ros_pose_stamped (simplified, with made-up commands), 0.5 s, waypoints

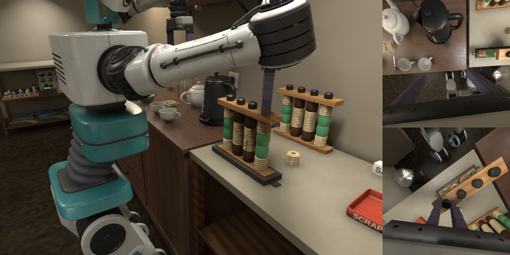R 408 -309 221, 0 0 -100, 74 67 0, 26. L 400 140 314, 0 0 -100, 0 -100 0, 128. Base. Camera -153 -771 443, 51 78 -37, 83 -56 -2
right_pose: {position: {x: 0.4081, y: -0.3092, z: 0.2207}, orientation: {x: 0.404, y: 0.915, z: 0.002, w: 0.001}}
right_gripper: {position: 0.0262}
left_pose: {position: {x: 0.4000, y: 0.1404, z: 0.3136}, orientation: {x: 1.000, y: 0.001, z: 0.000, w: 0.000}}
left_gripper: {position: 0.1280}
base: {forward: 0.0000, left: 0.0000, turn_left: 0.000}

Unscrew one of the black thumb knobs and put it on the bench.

right_pose: {position: {x: 0.4081, y: -0.3094, z: 0.2229}, orientation: {x: -0.133, y: 0.991, z: 0.002, w: 0.000}}
right_gripper: {position: 0.0000}
left_pose: {position: {x: 0.3996, y: 0.1406, z: 0.3138}, orientation: {x: 1.000, y: 0.001, z: 0.000, w: 0.000}}
base: {forward: -0.0001, left: 0.0000, turn_left: 0.000}
